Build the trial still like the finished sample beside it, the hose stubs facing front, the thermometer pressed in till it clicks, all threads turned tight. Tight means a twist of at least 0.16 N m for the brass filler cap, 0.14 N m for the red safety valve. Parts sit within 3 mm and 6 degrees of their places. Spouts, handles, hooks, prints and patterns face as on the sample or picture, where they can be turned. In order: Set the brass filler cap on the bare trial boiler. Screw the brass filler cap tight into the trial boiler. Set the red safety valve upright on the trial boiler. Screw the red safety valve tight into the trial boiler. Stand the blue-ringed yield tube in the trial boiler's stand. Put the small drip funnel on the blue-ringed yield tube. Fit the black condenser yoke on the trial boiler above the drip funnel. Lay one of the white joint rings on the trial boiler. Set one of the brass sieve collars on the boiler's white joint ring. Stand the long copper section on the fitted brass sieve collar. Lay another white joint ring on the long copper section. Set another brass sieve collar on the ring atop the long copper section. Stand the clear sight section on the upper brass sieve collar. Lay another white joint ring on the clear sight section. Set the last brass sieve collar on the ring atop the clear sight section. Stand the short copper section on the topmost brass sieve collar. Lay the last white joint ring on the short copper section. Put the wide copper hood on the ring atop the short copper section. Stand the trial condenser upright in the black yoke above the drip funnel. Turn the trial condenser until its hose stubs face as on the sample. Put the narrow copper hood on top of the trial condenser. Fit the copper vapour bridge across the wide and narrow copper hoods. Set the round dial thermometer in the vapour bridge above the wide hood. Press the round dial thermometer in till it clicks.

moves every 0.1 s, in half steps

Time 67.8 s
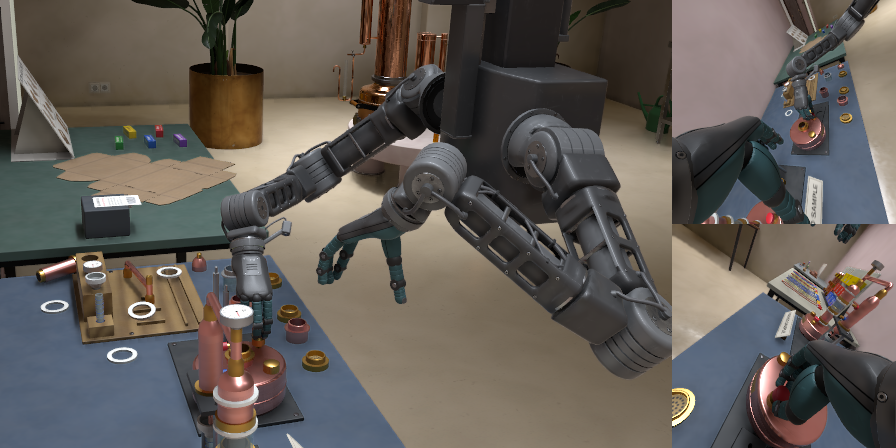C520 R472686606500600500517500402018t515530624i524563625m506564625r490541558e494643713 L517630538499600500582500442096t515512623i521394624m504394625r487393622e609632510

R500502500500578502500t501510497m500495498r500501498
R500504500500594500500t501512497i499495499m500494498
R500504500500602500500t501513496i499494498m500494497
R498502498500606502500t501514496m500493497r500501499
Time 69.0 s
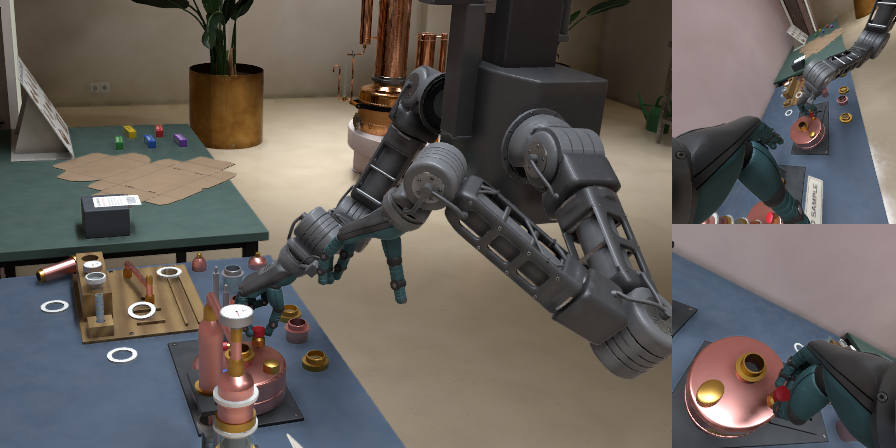C520 R472686606499600500400499509019t514530624i524563625m507564625r490543556e517663689 L517630538500600499582500442096t515512623i521394624m504394625r487393622e609632510

Rt500497500i500504500m500503500
R500502502t501497500i500504500m500504500
hold
hold
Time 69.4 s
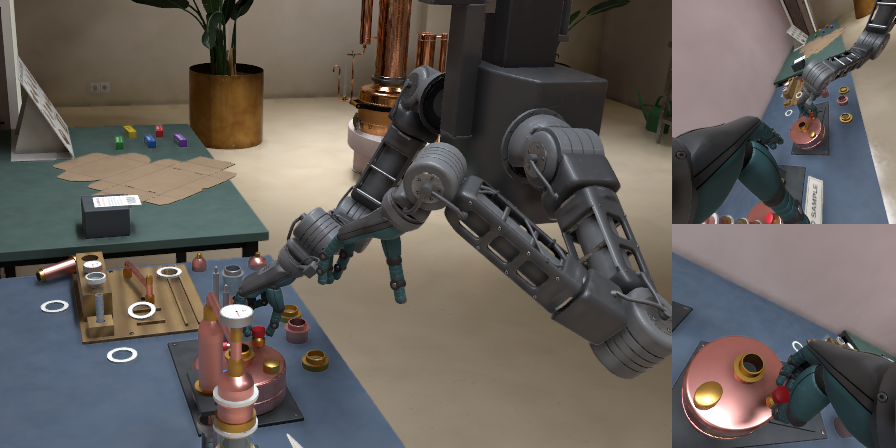C520 R472686606500600501401499510026t514526624i524567625m507568625r490543556e517663689 L517630538499600500582500442096t515512623i521394624m504394625r487393622e609632510

Rt500498500i500501500m500501500r500498504
Ri499502500r500499505
Rr500499505
Rt501499500r500499506
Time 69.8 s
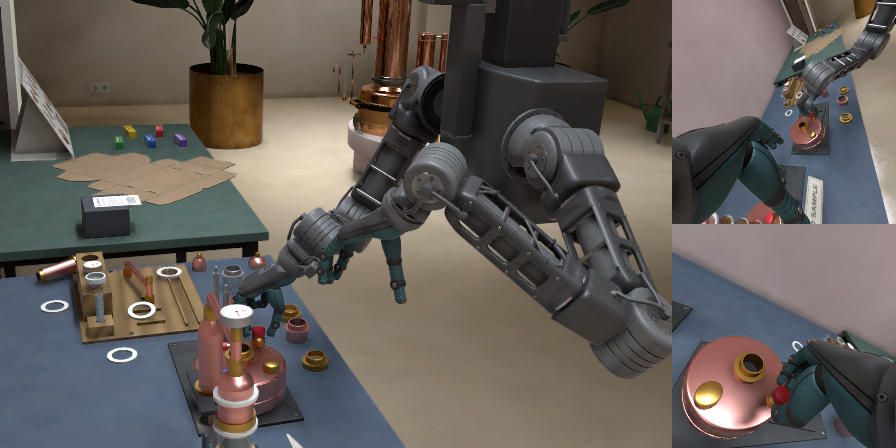C520 R472686606500600501401499510029t514525624i524569625m507569625r490542561e517663689 L517630538499600500582500442096t515512623i521394624m504394625r487393622e609632510

hold
Rr500499504
R500500500500494500500
R500498500500472500500e485494531
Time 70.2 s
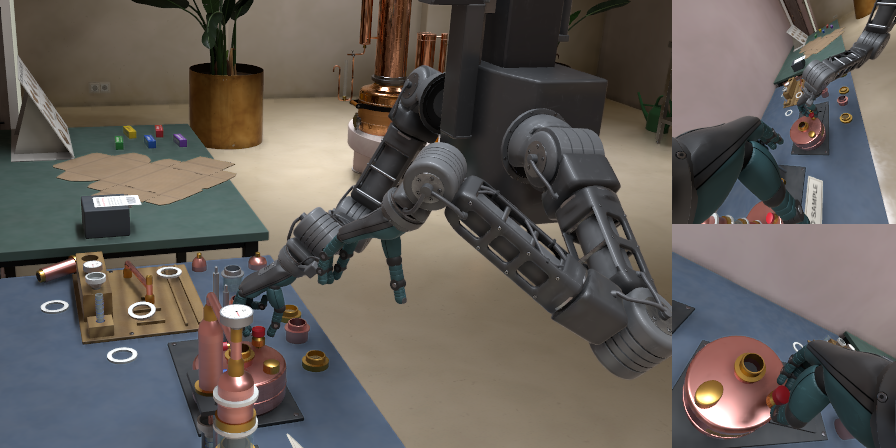C520 R472686606500600501400500507030t515524624i523569625m507569625r490540566e517663689 L517630538499600500582500442096t515512623i521394624m504394625r487393622e609632510

R500498500500446500500
R498498502500420500500
R500500502500404500500
R500500500498396500500e455462588
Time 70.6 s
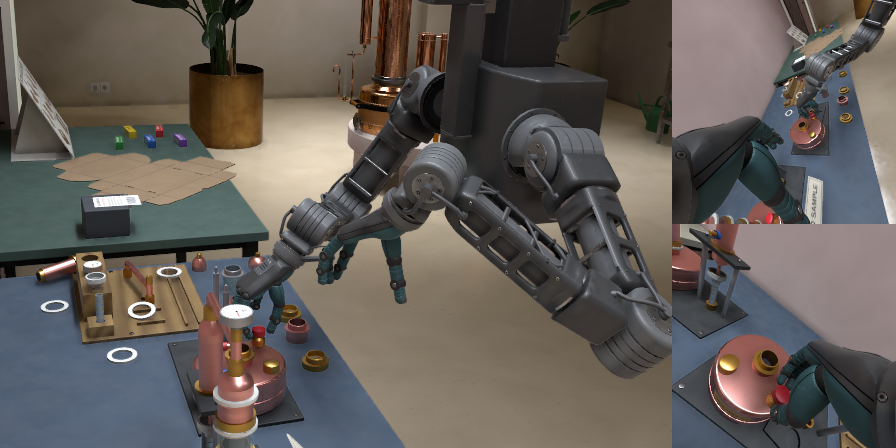C520 R472686606499600501413500451030t515524624i523569625m507569625r490540566e511660703 L517630538499600500582500442096t515512623i521394624m504394625r487393622e609632510

R500500500498394498500
R498498500500394498500
R498498500500394498500
R498500500498394498500
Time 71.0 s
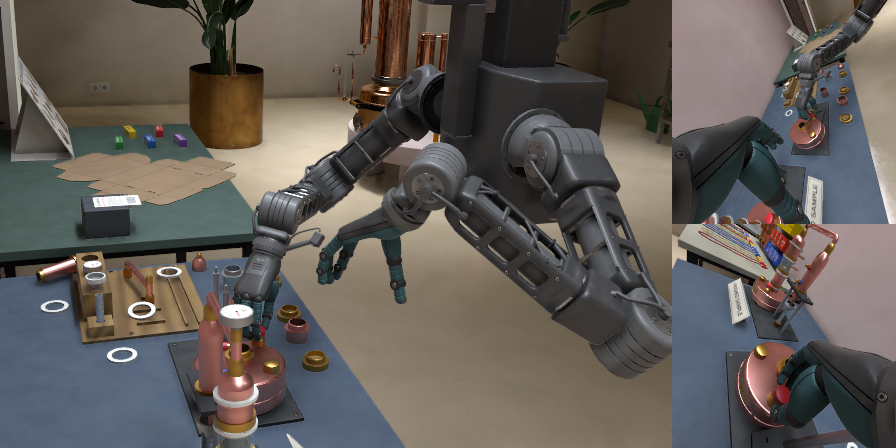C520 R472686606499600502469501405030t515524624i523569625m507569625r490540566e501650715 L517630538499600500582500442096t515512623i521394624m504394625r487393622e609632510

R498500500498394498500
R496498500498396498500
R498498498500394498500
R498500496500394498500
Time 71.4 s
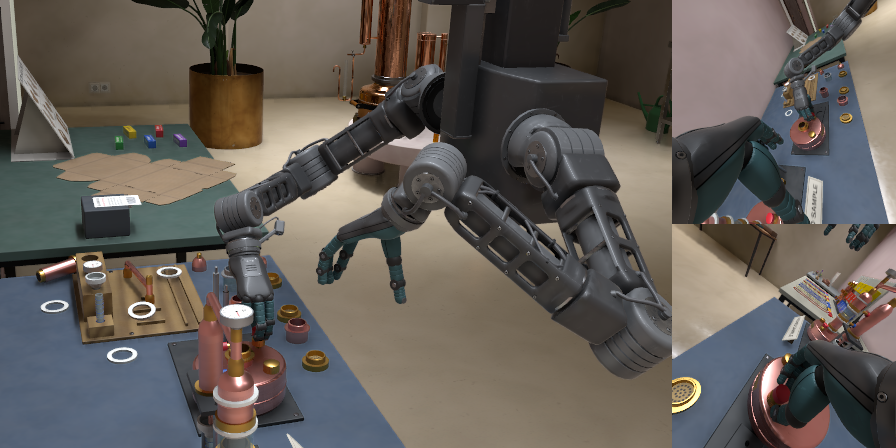C520 R471686606499600501542501409030t515524624i523569625m507569625r490540566e492641711 L517630538499600500582500442096t515512623i521394624m504394625r487393622e609632510

R500500496500394500500
R500498498498394500500
R500498500500394500500
R500500498500394500500
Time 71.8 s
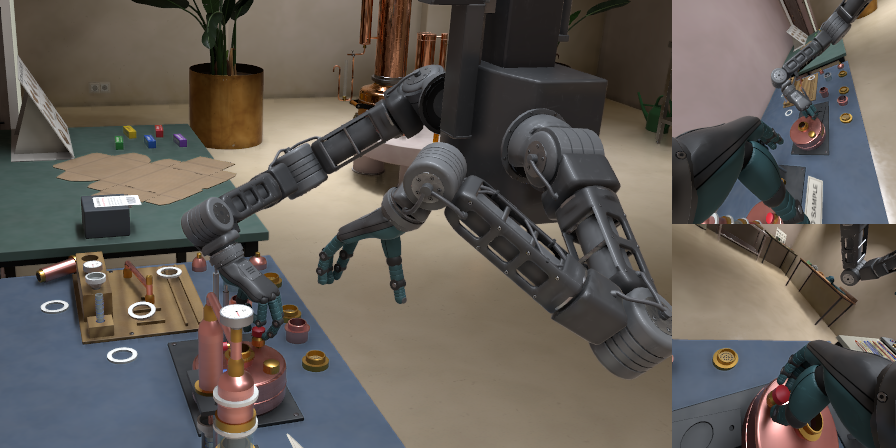C520 R471686606499600500592501462030t515524624i523569625m507569625r490540566e486635694 L517630538499600500582500442096t515512623i521394624m504394625r487393622e609632510

R502500498500398500500t500505500i500496500m500495500
R502500498502412500500e487452420
R500500500502434500500t500505500m500495500e486450442
R496500500500464500500t500499500i500496500m500496500
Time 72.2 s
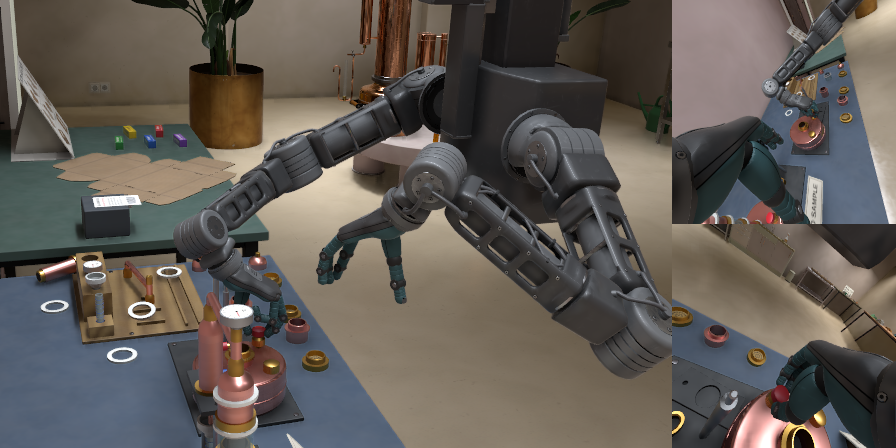C520 R471686606500600500599500517021t515529624i524565625m507564625r490540566e483627677 L517630538499600499582500442096t515512623i521394624m504394625r487393622e609631510

R498502500500492500500m499500500e494484494
R500502502500526502500t500503499i500499500m500498499e493498524
R498500502500558502500t500510498i499498499m500496498r500500498
R498500502500588500500t501515496i499495498m500493497r500500497
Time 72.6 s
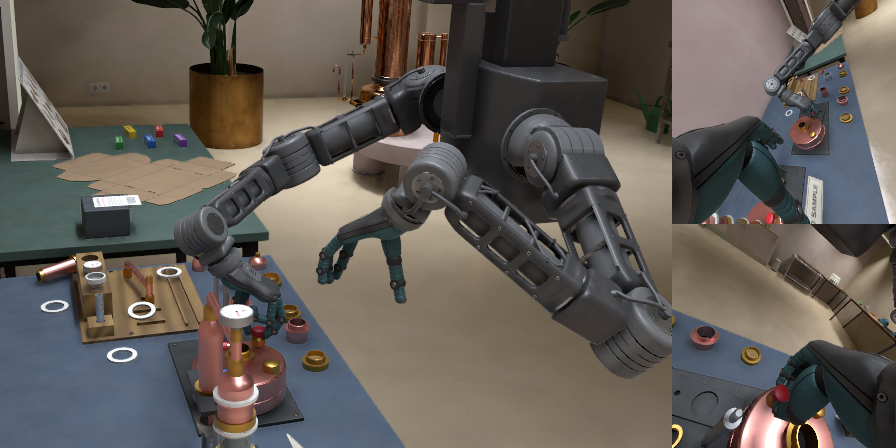C520 R471686606499600500600501493019t515530624i524565625m506564625r490540565e482626681 L517630538499600500582500442096t515512623i521394624m504394625r487393622e609631510

R500502502500608500500t501514496i499493498m499492497r500500497
R500500502500618500500t502514496m499492497r500500497
R502500502498618500500r500500497
R502500500498614500500r500500497
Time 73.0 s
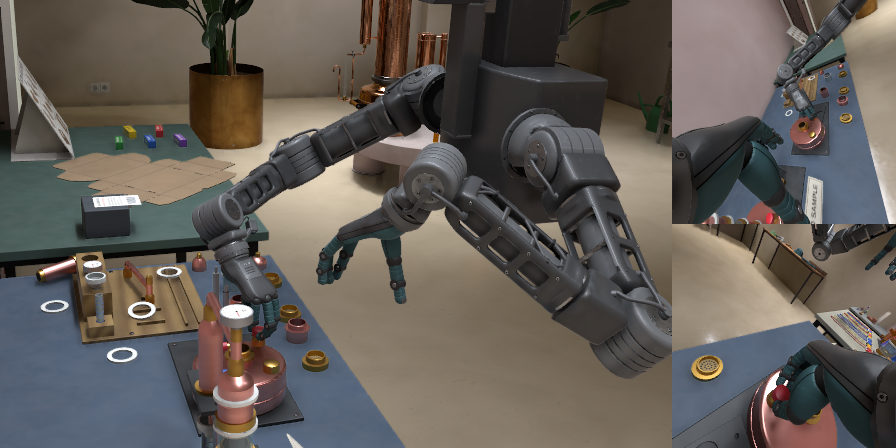C520 R471686606499600501563501422018t515531624i524564625m506563625r490540561e484633702 L517630538499600500582500442096t515512623i521394624m504394625r487393622e609632510

R502500500498610500500r500500497e529524585
R502500500498604500500
R502500500498598500500r500501498
R502500500498596500500e531530529
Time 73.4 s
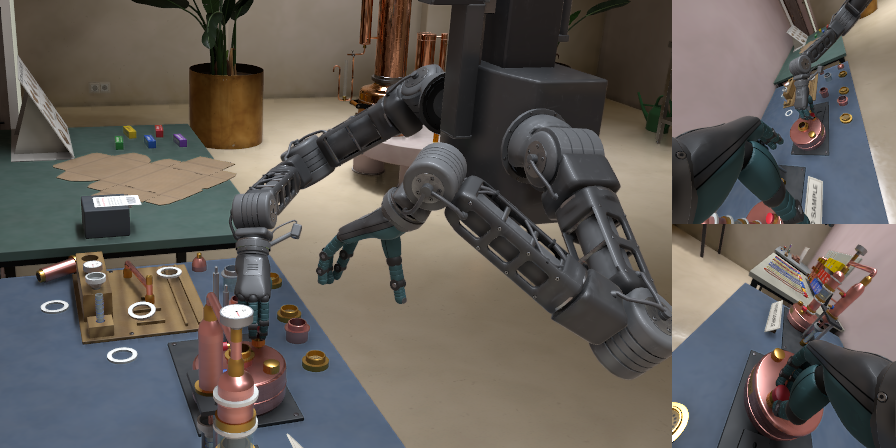C520 R471686606499600501496501400018t515531624i524564625m506563625r490541558e490637717 L517630538499600500582500442096t515512623i521394624m504394625r487393622e609632510

R502500498500596500500
R502500498500600500500r500501498
R502500498500606500500
R502500498500614502500
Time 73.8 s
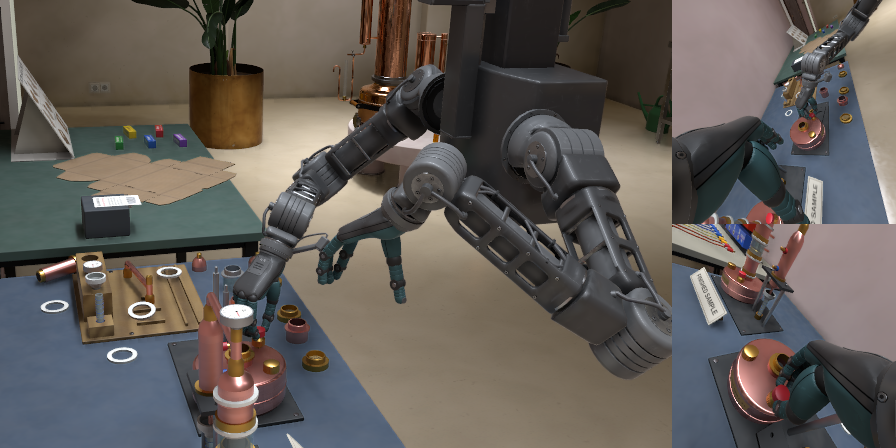C520 R472686606500600500431500427018t515531624i524564625m506563625r490542556e497646716 L517630538499600500582500442096t515512623i521394624m504394625r487393622e609632510

R500500498500618502500
R500500496500618502500
R500500498502602500500
R500500498502582500500e525520419
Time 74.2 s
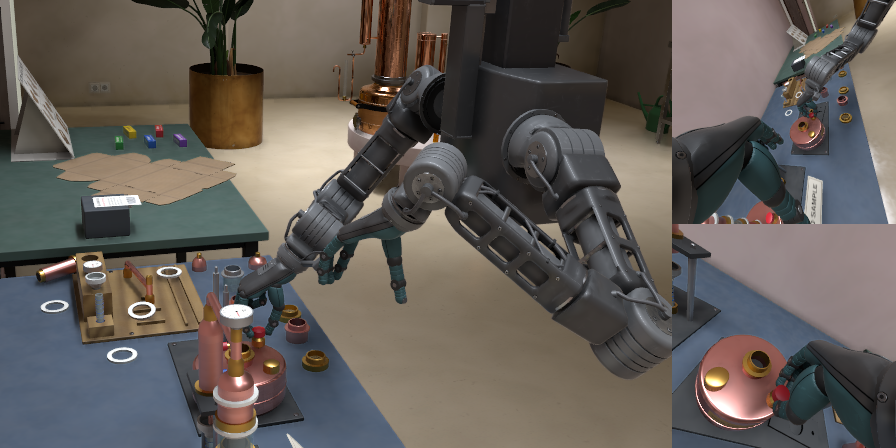C520 R472686606500600499400500494018t514531624i524564625m505562625r490542556e506657699 L517630538500600500582500442096t515512623i521394624m504394625r487393622e609632510

R500500498502548500500
hold
hold
hold
Rt502509498i499496499m501495499r500501500
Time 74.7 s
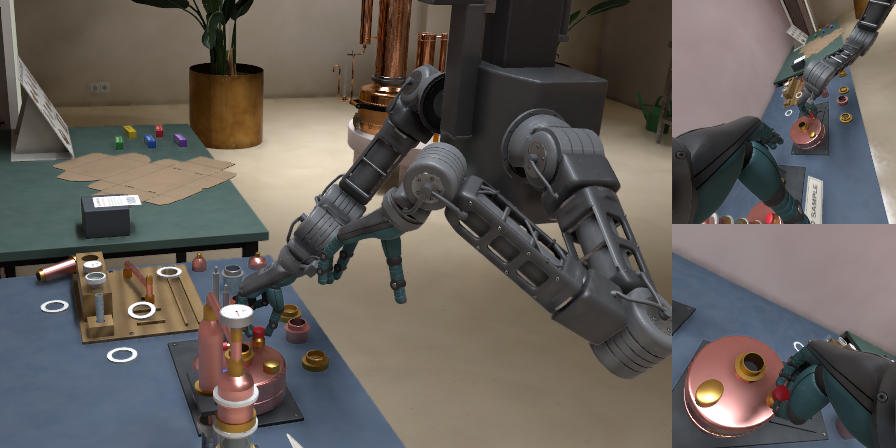C520 R472686606500600500400500509018t515530624i524564625m506563625r490543556e508658693 L517630538499600500582500442096t515512623i521394624m504394625r487393622e609632510

Rt503510497m501495498
Rt501505499i500498499m500497499
Rt500501500i500499500m499500500r500499500
Rt500498500i500502500m499502500
Rt500496500i500504500m500504500
hold
Ri500502500
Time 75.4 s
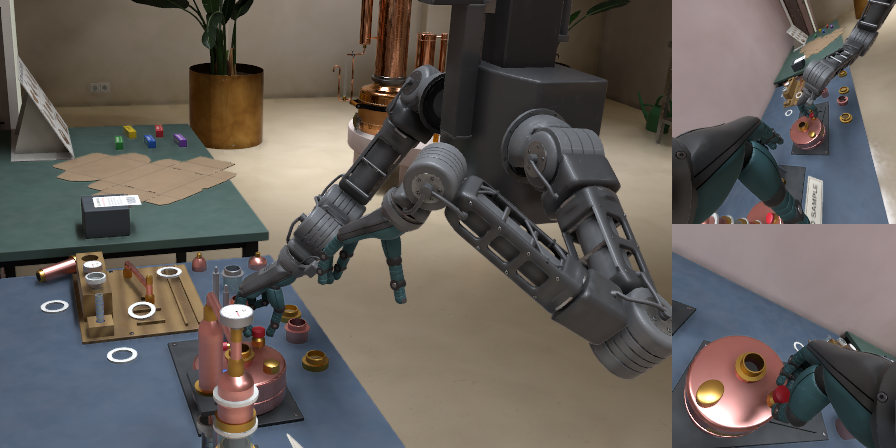C520 R472686606500600500400500509026t514526624i524567625m506566625r490542556e508658692 L517630538499600500582500442096t515512623i521394624m504394625r487393622e609632510

Rm500502500r500499504
Rt500499500i500501500m500502500r500499505
R500500500500488500500r500499505
R500500500500464500500r500499506
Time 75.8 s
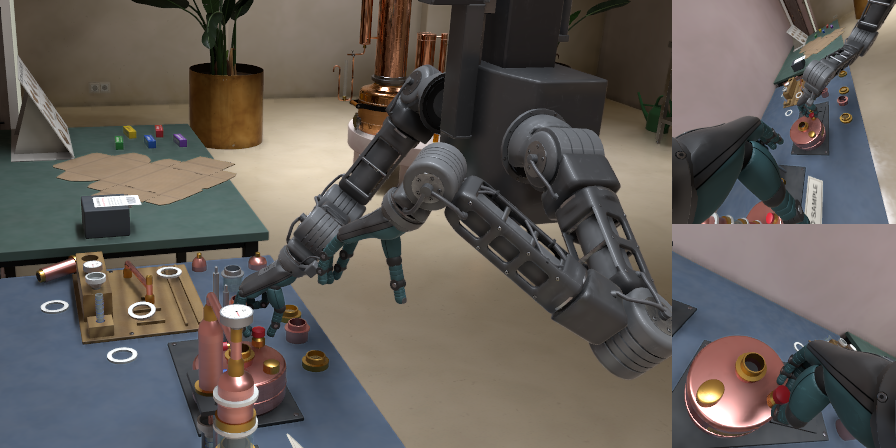C520 R472686606500600500400500506028t514525624i524569625m506569625r490541560e508658693 L517630538499600500582500442096t515512623i521394624m504394625r487393622e609632510

R498500502500436500500r500499505
R498500502500412500500m501500500
R500500502500398500500r500500502e461458587
R500498502500394500500t501499500
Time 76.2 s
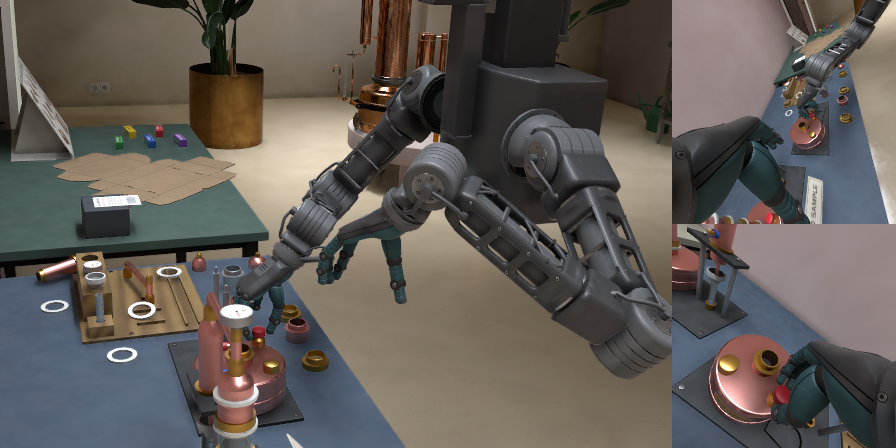C520 R472687606500600501412500452029t514525624i524569625m506569625r490540565e502653707 L517630538499600500582500442096t515512623i521394624m504394625r487393622e609632510

R500498502500394500500
R500500500498394500500
R498500500498396498500
R496498500498400498500
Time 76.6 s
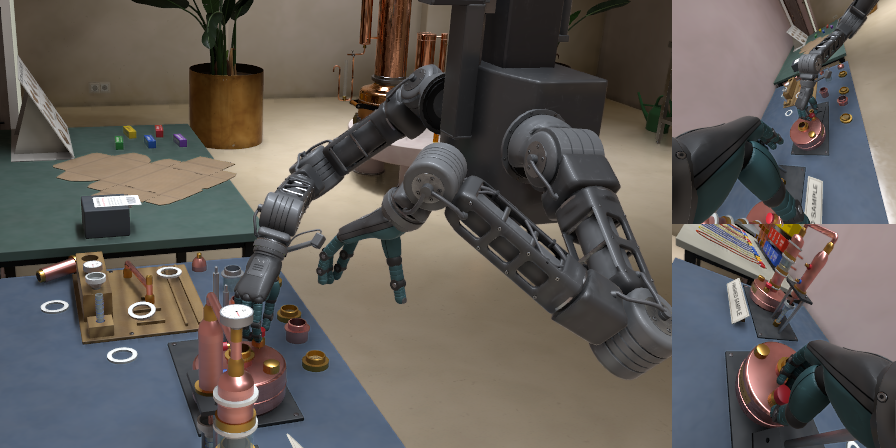C520 R472687606499600501468501405030t515524624i524569625m507569625r490540566e494642718 L517630538499600500582500442096t515512623i521394624m504394625r487393622e609632510

R496498498498402498500e458448488
R498498498500404498500
R498498498500404498500
R500500498500400498500
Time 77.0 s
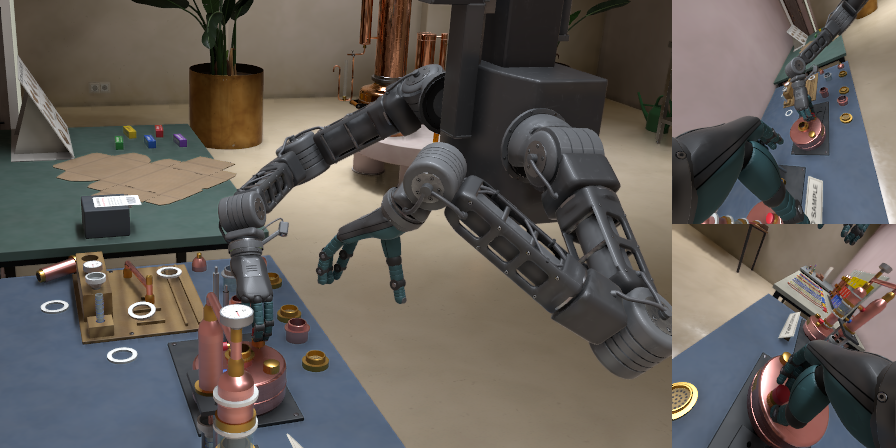C520 R471686606499600501535501406030t515524624i524569625m507569625r490540566e487633712 L517630538499600500582500442096t515512623i521394624m504394625r487393622e609631510

R500500498500396500500
R500498498500394500500
R500498498500394500500
R500500498500394500500e484464397
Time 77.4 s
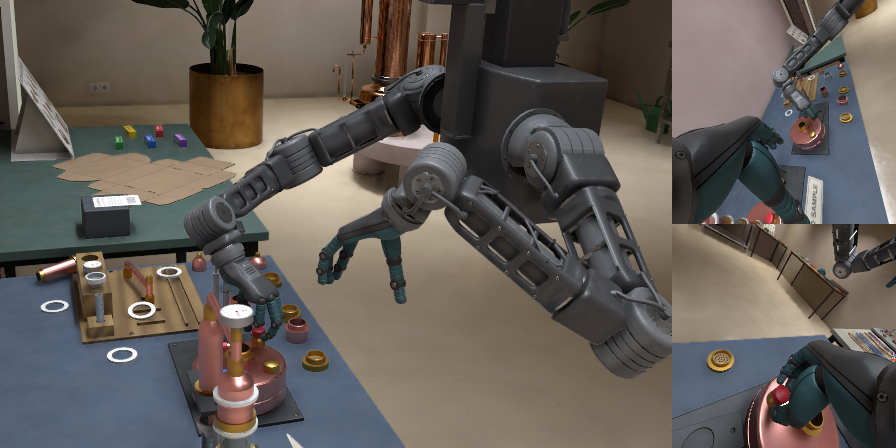C520 R471686606499600500589501454030t515524624i524569625m507569625r490540566e483630694 L517630538499600500582500442096t515512623i521394624m504394625r487393622e609631510

R500500498500398500500t500504500i500496500m500495500
R498500500500412500500
R500500500500432500500t500504500i500496500m500495500
R500500500502462500500t500504500i500496500m500496500
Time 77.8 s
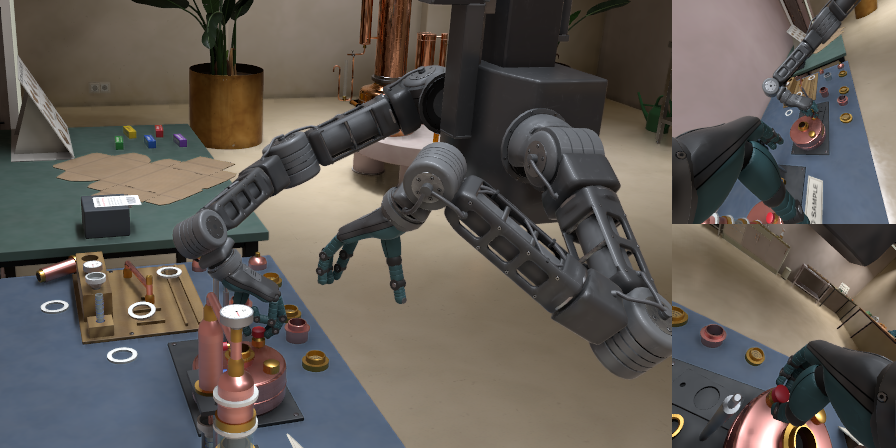C520 R471686606500600500600500510023t515528624i524566625m507565625r490540566e482625678 L517630538499600499582500442096t515512623i521394624m504394625r487393622e609631510

R500500500502492502500t500504500i500496500m499500500
R498500502500528502500t500502499i499499500m500498499e493502524
R498502502500558502500t500508498i499497499m500495498r500501498
R500502502500588500500t501510497i499496498m500494497r500500497
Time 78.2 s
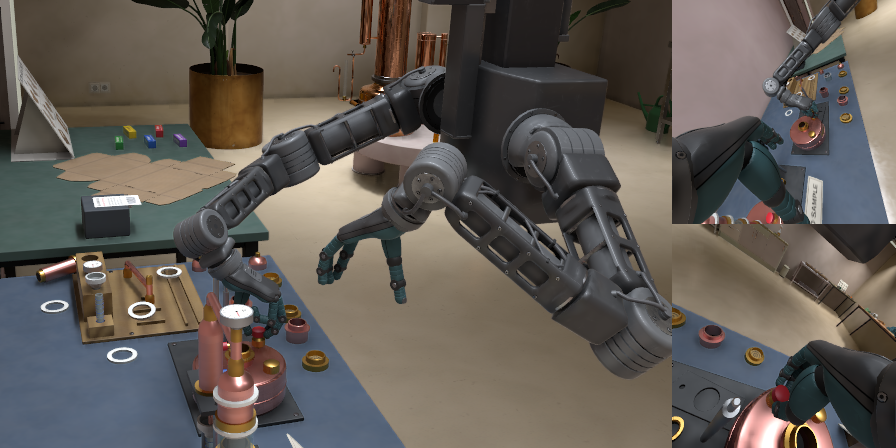C520 R471686606499600501600501501020t515530624i524564625m507564626r490540566e482625681 L517630538499600500582500442096t515512623i521394624m504394625r487393622e609632510

R500502500500608500500t501510497i499495498m499493497r500500497e502528606
R500500502498618500500t502512496i499495498m499493497r500500497
R500500502498618500500t502513496i499494498m500492497r500500497
R502500502498612500500r500500497
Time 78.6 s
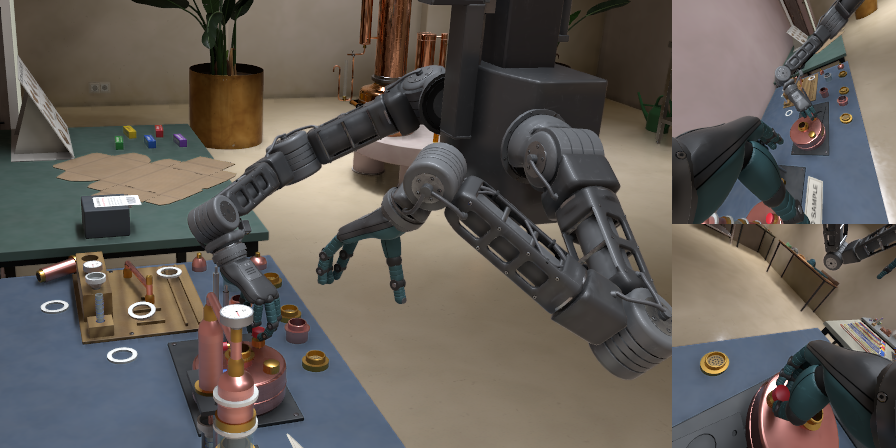C520 R471687606499600501571502430018t515531623i524564625m506563625r490540562e483630702 L517630538499600500582500442096t515512623i521394624m504394625r487393622e609632510

R502500500498606500500r500500497
R502500500498604500500r500501497e532526567
R504500500498602500500e556562544
R502500500498602500500e567578524
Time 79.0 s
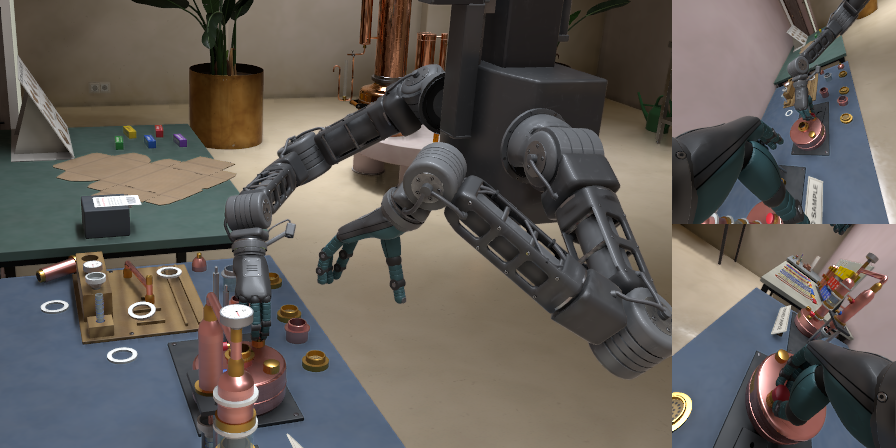C520 R471687606499600501506501400018t515531624i524564625m507563625r490541558e490637716 L517630538499600500582500442096t515512623i521394624m504394625r487393622e609632510

R502500500500604500500r500501498
R502500498500606500500
R502500498500612502500
R502500498500616502500
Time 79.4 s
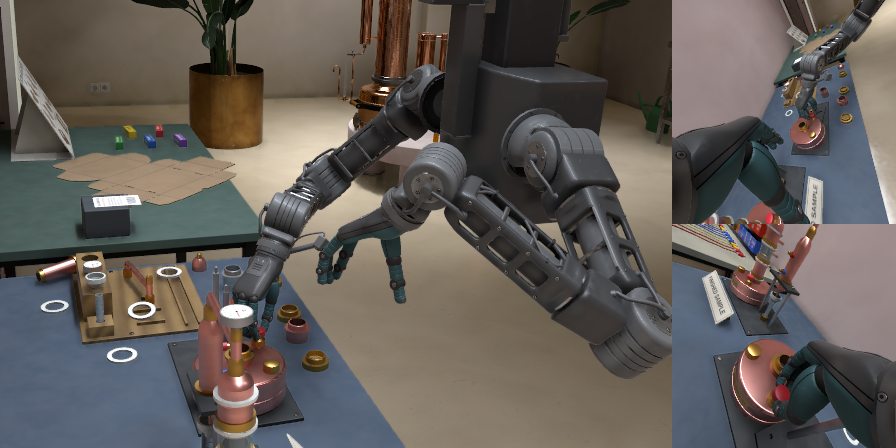C520 R471687606500600501437501423018t515531624i524564625m507563625r490542556e501649714 L517630538499600500582500442096t515512623i521394624m504394625r487393622e609632510

R502500498500620502500
R500498498500614502500
R500498496502600502500
R500498496502576502500t502508498i499496499m499495498r500501500e515512425
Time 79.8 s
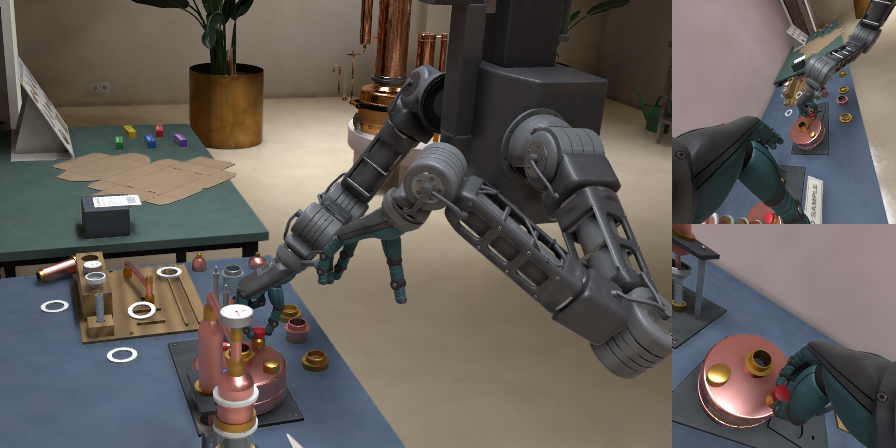C520 R472687606500600500401500490018t515530624i524563624m507563625r490542556e510659697 L517630538500600500582500442096t515512623i521394624m504394625r487393622e609632510

R500498498502542502500t501502500i500499500m500499500r500501500
Rt501499500i500502500m500502500r500499500
Rt501497500i500504500m501504500r500499500
hold
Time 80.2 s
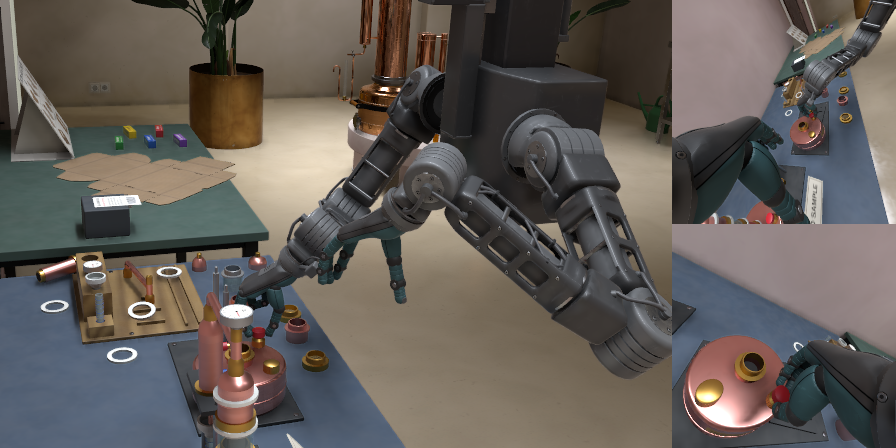C520 R472687606499600500400499508022t514528624i524565625m506565625r490542556e510659692 L517630538500600500582500442096t515512623i521394624m504394625r487393622e609632510

hold
Rt500499500m500502500r500499503
Rt500498500i500501500m499502500r500499505
R500500500500492500500r500499507
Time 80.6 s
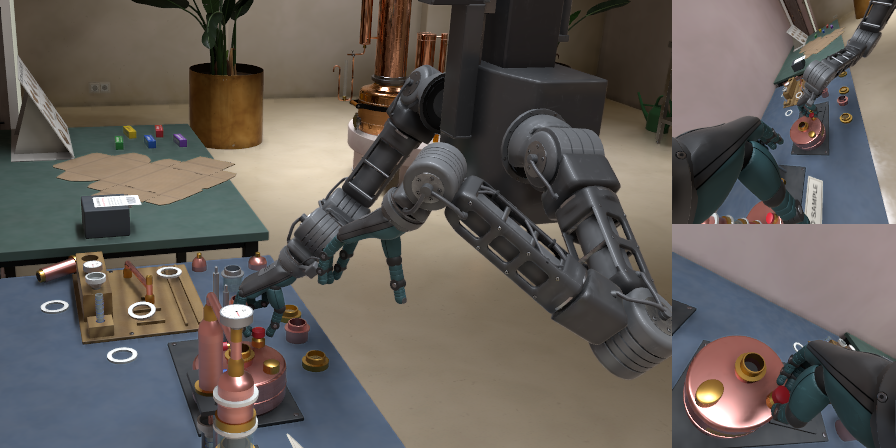C520 R472686606499600501400499508027t515526624i524568625m507568625r490541559e510659692 L517630538499600500582500442096t515512623i521394624m504394625r487393622e609632510

R500500500500470500500r500499506
R500502502500444498500i500501501r500500505e476484557
R500502502500418498500t500499501
R498500502500402500500
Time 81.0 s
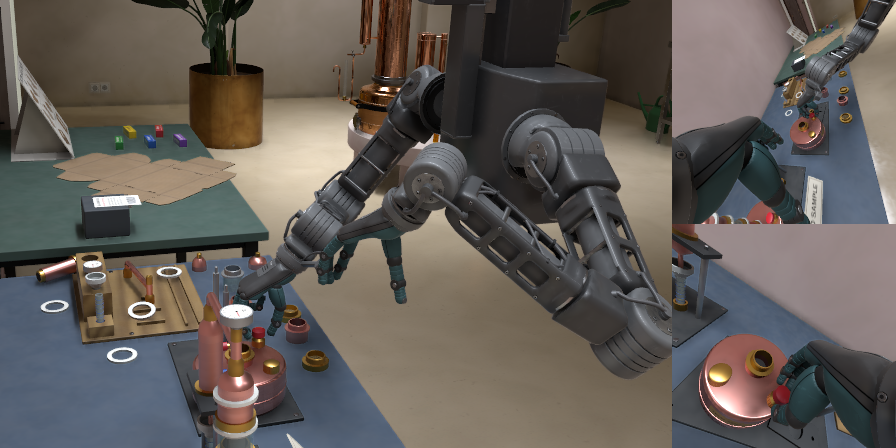C520 R472687606500600501404500473029t515525624i524569625m506569625r490540566e506657702 L517630538499600500582500442096t515512623i521394624m504394625r487393622e609632510

R500498502500396500500
R500500500500394500500
R500500500498394498500e452440556
R498500500498396498500
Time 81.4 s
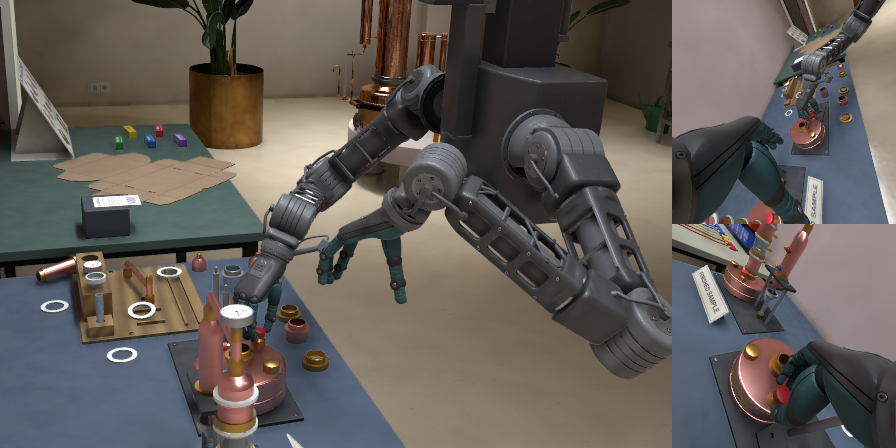C520 R472687606499600501448501415030t515524625i524569626m506569625r490541566e498647716 L517630538499600500582500442096t515512623i521394624m504394625r487393622e609632510

R498498502498398498500
R498498500498400498500
R498498498500402498500
R498498498500404498500
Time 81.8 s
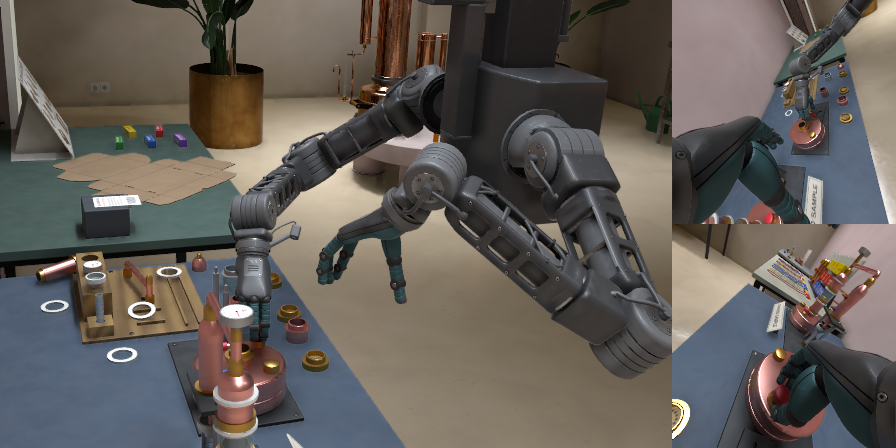C520 R471687606499600501515501401030t515524625i524569626m506569625r490541566e490637715 L517630538499600500582500442096t515512623i521394624m504394625r487393622e609632510

R500498496498434498500
hold
hold
hold
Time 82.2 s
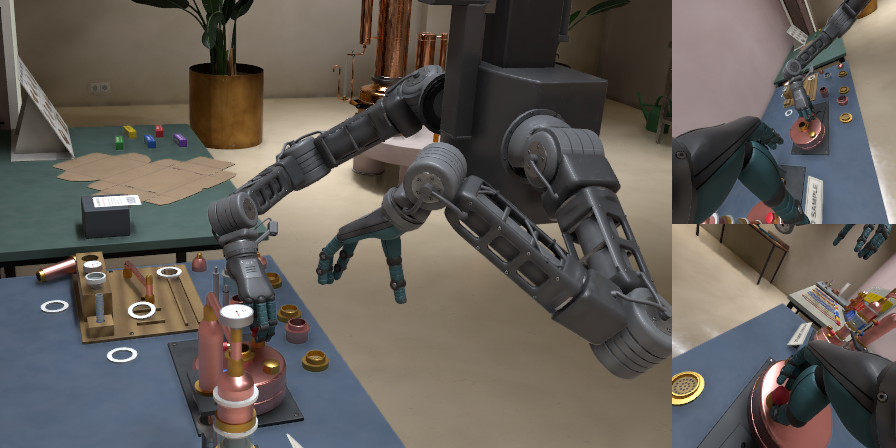C520 R472687606500600500543500410030t515524625i524569626m506569625r490541566e487636710 L517630538500600500582500442096t515512623i521394624m504394625r487393622e609632510

R498500500502458500500
R498500500502416500500
R498498496500396500500
R500498498498396500500
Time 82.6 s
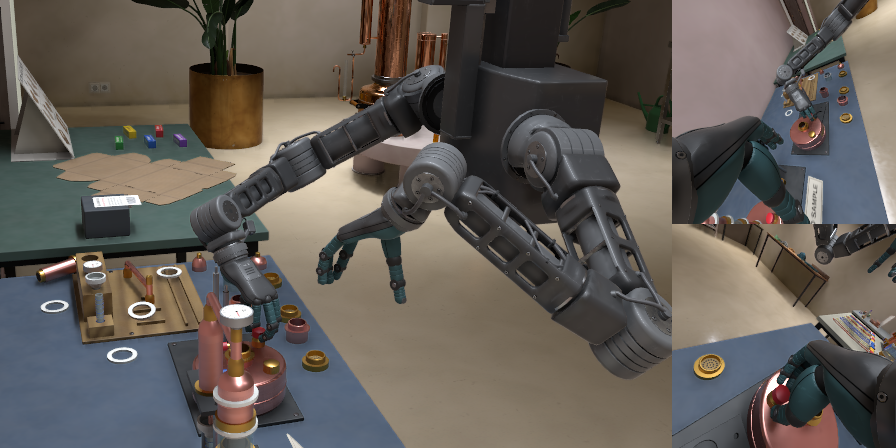C520 R471687606500600501579501438030t515524625i524569626m506569625r490541566e484633699 L517630538499600500582500442096t515512623i521394624m504394625r487393622e609632510

R502500500500394500500
R500500498500396500500t500507500i500494500m500495500
R500498496500410500500
R500498498500430500500t500506500i500494500m500495500e498466438
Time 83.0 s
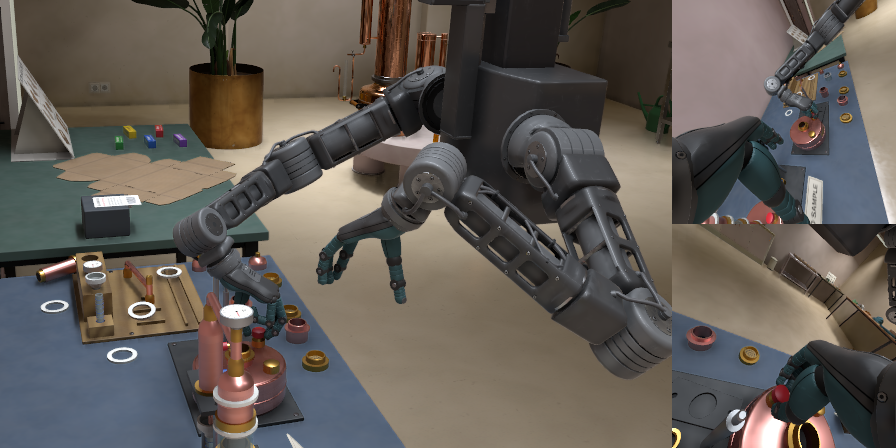C520 R471686605500600500600500504022t515529625i524565626m506565625r490541566e483628680 L517630537499600499582500442096t515512623i521394624m504394625r487393622e609632510

R500500502502460502500t500502499i500498499m501500500
R498500502502490502500t501508497i499496498m500499499r500500499
R500502500500526500500t501513496i499493498m500495498r500500497e493498520
R500502500500556500500t501516495i499492498m499493497
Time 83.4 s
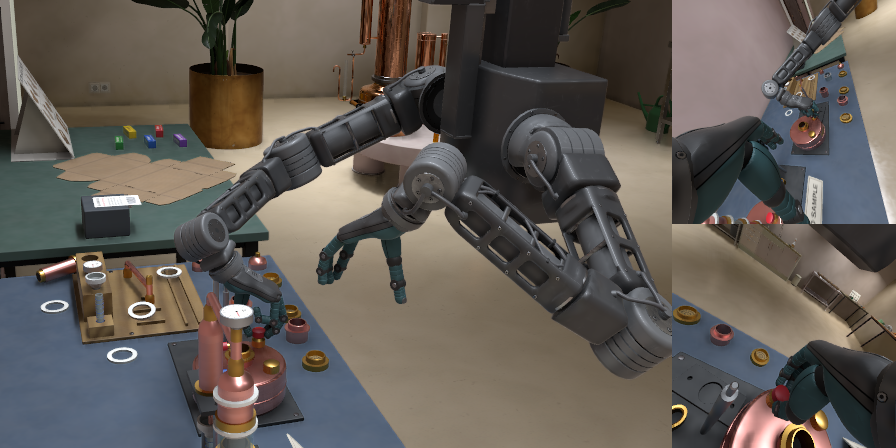C520 R471687606500600500599500515019t515530624i524564625m506564625r490541565e482625677 L517630537499600500582500442096t515512623i521394624m504394625r487393622e609632510

R500500502500584500500r500500497
R502500502500606500500t502515496i498491498r500500497
R500500502500616500500t502513496i498492498m500495498
R500500502500618500500t502512497i499494498m500496499r500500497
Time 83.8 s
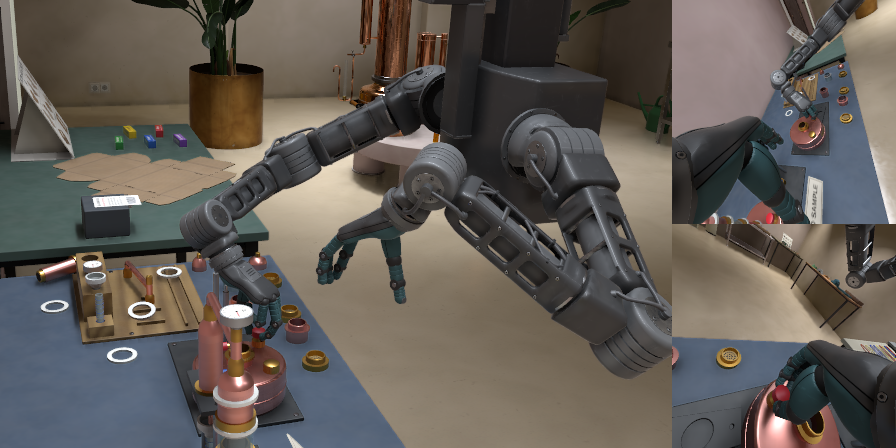C520 R471687606499600501586501449018t514531624i524563626m506563624r490541561e483630696 L517630538499600500582500442096t515512623i521394624m504394625r487393622e609632510

R500502500498614500500t503513496i499493497m500495498
R502500500498610500500t503515496i499492498m500494498r500501497e529524589
R502500500498604500500i498492498e537534569
R502500500500598500500r500501498
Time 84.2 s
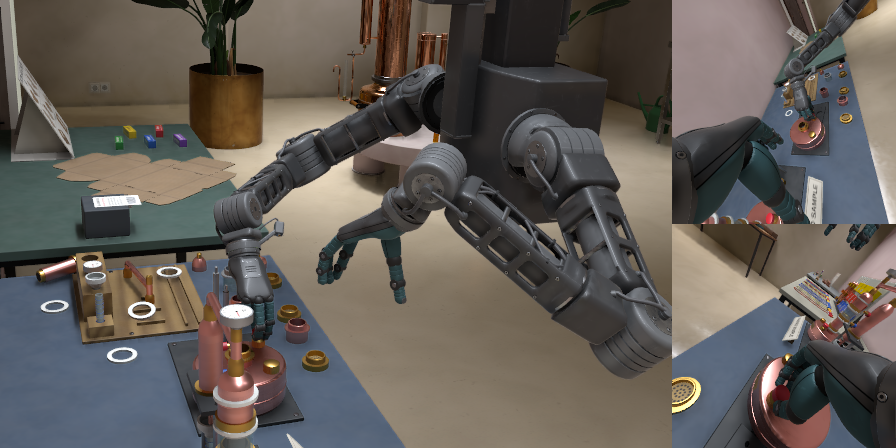C520 R471687606499600501525501403018t514531624i524563625m506563625r490542558e488636714 L517630538499600500582500442096t515512623i521394624m504394625r487393622e609632510

R502500500500596500500r500501498
R502500498500598500500
R502502498500600500500e542550494
R502502498500606500500
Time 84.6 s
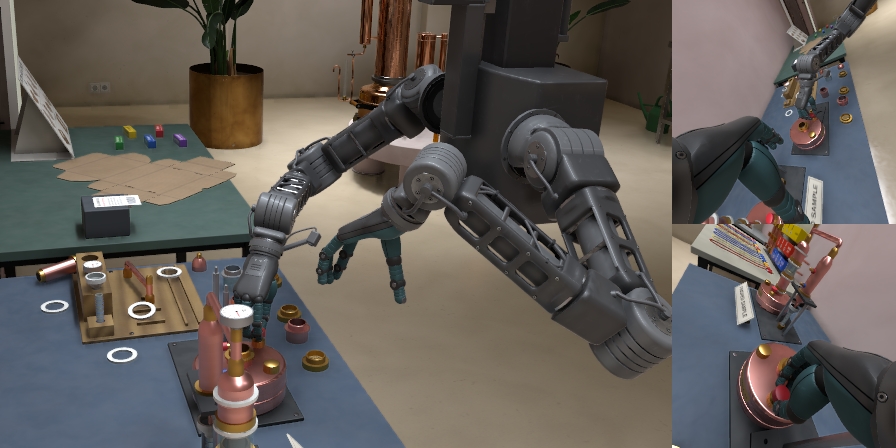C520 R472687606500600500458500409018t514531624i524563626m506563625r490542556e495643717 L517630538499600500582500442096t515512623i521394624m504394625r487393622e609632510

R500502498500614502500
R500500498502618502500
R500500498502618500500
R500500498502604500500e535536405
